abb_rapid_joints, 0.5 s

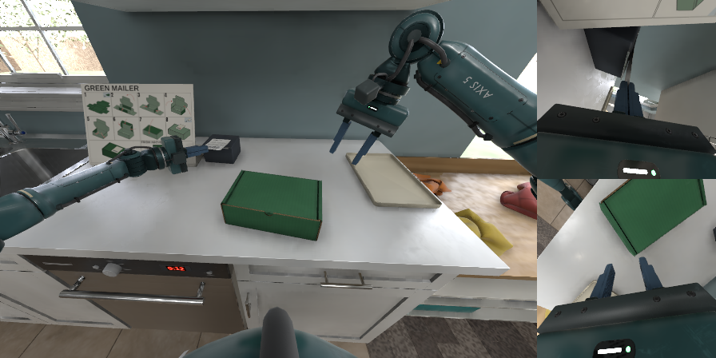R joints 93 38 -62 90 -81 107 -93, 485 -156 1102, 4 24 -97, 51 83 23, 44. L joints 71 54 -78 71 -11 29 4, 673 252 1005, 69 -72 -13, 16 -2 99, 0. Torso joints 358. Base. Head 2 37. Camera 117 4 1301, 80 3 -60, 4 -100 0
T_ROB_R: MoveAbsJ [92.6,37.7,-61.9,90.3,-81.0,106.6,-92.8], vmax, fine, tool0;
T_ROB_R: g_MoveTo 43.7;
T_ROB_L: MoveAbsJ [70.8,53.8,-78.1,71.2,-11.4,29.2,4.2], vmax, fine, tool0;
T_ROB_L: g_MoveTo 0.2;
Set_torso [358.4];
Set_base [0.0,0.0,0.0];
Set_head [2.4,37.0];

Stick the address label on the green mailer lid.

T_ROB_R: MoveAbsJ [92.5,37.7,-62.0,90.3,-81.0,106.5,-92.8], vmax, fine, tool0;
T_ROB_L: MoveAbsJ [71.8,65.3,-78.5,88.4,-6.9,23.3,1.2], vmax, fine, tool0;
T_ROB_L: g_MoveTo 0.0;
Set_base [0.1,0.0,0.0];
Set_head [2.3,37.0];
